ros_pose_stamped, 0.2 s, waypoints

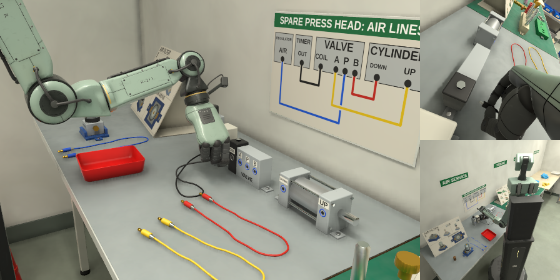R 487 301 41, -5 25 -97, 63 -75 -22, 0, tips 22 43 128, 25 66 130, 8 54 76, -13 52 67. Base. Camera 741 -623 455, -26 90 -34, 96 28 0
pose: {position: {x: 0.4867, y: 0.3015, z: 0.0414}, orientation: {x: -0.935, y: -0.332, z: -0.019, w: 0.125}}
gripper: {position: 0.0000}
thumb: {thumb_x: 0.0223, thumb_y: 0.0430, thumb_z: 0.1276}
index: {index_x: 0.0248, index_y: 0.0659, index_z: 0.1304}
middle: {middle_x: 0.0081, middle_y: 0.0542, middle_z: 0.0762}
ring: {ring_x: -0.0135, ring_y: 0.0522, ring_z: 0.0669}
base: {forward: 0.0000, left: 0.0000, turn_left: 0.000}

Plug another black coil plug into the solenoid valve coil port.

pose: {position: {x: 0.4973, y: 0.3134, z: 0.0382}, orientation: {x: -0.933, y: -0.341, z: 0.023, w: 0.110}}
thumb: {thumb_x: 0.0254, thumb_y: 0.0600, thumb_z: 0.1179}
index: {index_x: 0.0288, index_y: 0.0496, index_z: 0.1190}
middle: {middle_x: 0.0082, middle_y: 0.0534, middle_z: 0.0768}
base: {forward: 0.0002, left: 0.0000, turn_left: 0.001}
